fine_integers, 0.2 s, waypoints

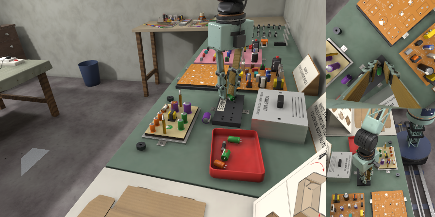R 802 -600 43, 0 0 -100, 63 -78 0, 26. Camera -7 -659 417, 82 32 -48, 32 -94 -9
80186,-60050,4258,29572,10488,-59,2623

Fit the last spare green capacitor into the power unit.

80083,-60068,5658,29573,10473,-57,2626
